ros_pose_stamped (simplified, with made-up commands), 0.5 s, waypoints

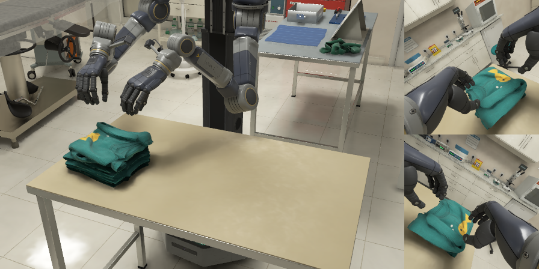R 598 -58 189, 20 24 -95, 95 18 24, 38, tips 15 20 125, 21 73 125, 4 73 126, -13 74 122, -28 76 109. L 597 74 188, 20 -24 -95, -96 17 -24, 38, tips 15 -21 125, 21 -73 126, 4 -73 125, -12 -74 122, -28 -76 109. Base. Camera 1521 869 729, -76 -45 -47, -51 86 -1
right_pose: {position: {x: 0.5975, y: -0.0585, z: 0.1887}, orientation: {x: 0.623, y: 0.767, z: 0.158, w: 0.001}}
right_gripper: {position: 0.0380}
right_thumb: {thumb_x: 0.0147, thumb_y: 0.0201, thumb_z: 0.1247}
right_index: {index_x: 0.0212, index_y: 0.0734, index_z: 0.1254}
right_middle: {middle_x: 0.0043, middle_y: 0.0728, middle_z: 0.1257}
right_ring: {ring_x: -0.0129, ring_y: 0.0742, ring_z: 0.1220}
right_little: {little_x: -0.0277, little_y: 0.0761, little_z: 0.1095}
left_pose: {position: {x: 0.5969, y: 0.0743, z: 0.1882}, orientation: {x: -0.625, y: 0.765, z: -0.158, w: 0.000}}
left_gripper: {position: 0.0379}
left_thumb: {thumb_x: 0.0147, thumb_y: -0.0205, thumb_z: 0.1247}
left_index: {index_x: 0.0214, index_y: -0.0734, index_z: 0.1257}
left_middle: {middle_x: 0.0043, middle_y: -0.0734, middle_z: 0.1254}
left_ring: {ring_x: -0.0122, ring_y: -0.0740, ring_z: 0.1216}
left_little: {little_x: -0.0280, little_y: -0.0758, little_z: 0.1094}
base: {forward: 0.0000, left: 0.0000, turn_left: 0.000}

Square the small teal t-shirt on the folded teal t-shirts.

right_pose: {position: {x: 0.5892, y: -0.0589, z: 0.1779}, orientation: {x: 0.619, y: 0.769, z: 0.157, w: 0.000}}
right_gripper: {position: 0.0424}
right_thumb: {thumb_x: 0.0147, thumb_y: 0.0168, thumb_z: 0.1247}
right_index: {index_x: 0.0212, index_y: 0.0754, index_z: 0.1254}
right_middle: {middle_x: 0.0043, middle_y: 0.0768, middle_z: 0.1257}
right_ring: {ring_x: -0.0129, ring_y: 0.0775, ring_z: 0.1220}
right_little: {little_x: -0.0278, little_y: 0.0795, little_z: 0.1095}
left_pose: {position: {x: 0.5959, y: 0.0693, z: 0.1765}, orientation: {x: -0.626, y: 0.765, z: -0.154, w: -0.004}}
left_gripper: {position: 0.0438}
left_thumb: {thumb_x: 0.0147, thumb_y: -0.0175, thumb_z: 0.1247}
left_index: {index_x: 0.0214, index_y: -0.0764, index_z: 0.1257}
left_middle: {middle_x: 0.0043, middle_y: -0.0764, middle_z: 0.1254}
left_ring: {ring_x: -0.0122, ring_y: -0.0769, ring_z: 0.1216}
left_little: {little_x: -0.0270, little_y: -0.0788, little_z: 0.1094}
base: {forward: 0.0001, left: 0.0002, turn_left: 0.000}
